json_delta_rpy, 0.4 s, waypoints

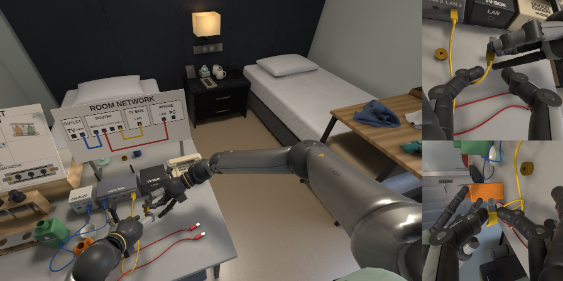R 547 63 894, -12 93 -35, 17 -33 -93, 8, tips 0 -14 145, 23 78 145, 0 12 146, -23 78 145. L 496 87 918, 70 -32 -64, -15 -94 30, 21, tips 0 20 145, 23 -103 129, 0 -19 147, -23 -102 129. Base. Camera 133 -27 1541, 70 -24 -68, -33 -95 0

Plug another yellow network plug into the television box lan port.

{"right": {"position": {"x": 0.1, "y": -0.1, "z": 0.0}, "grip": 0.00, "thumb": {"thumb_x": 0.0, "thumb_y": 6.0, "thumb_z": -2.0}, "index": {"index_x": 0.0, "index_y": 0.0, "index_z": -0.1}, "middle": {"middle_x": 0.0, "middle_y": -10.6, "middle_z": -4.1}, "ring": {"ring_x": 0.0, "ring_y": 0.8, "ring_z": -0.2}}, "left": {"position": {"x": 30.6, "y": -8.0, "z": -24.3}, "rotation": {"roll": 0.5, "pitch": -0.6, "yaw": 0.5}, "thumb": {"thumb_x": 0.0, "thumb_y": -0.2, "thumb_z": 0.1}, "index": {"index_x": 0.0, "index_y": 0.4, "index_z": 0.3}, "middle": {"middle_x": 0.0, "middle_y": -0.1, "middle_z": -0.1}, "ring": {"ring_x": 0.0, "ring_y": 0.3, "ring_z": 0.4}}, "base": {"forward": 0.1, "left": 0.0, "turn_left": 0.0}}
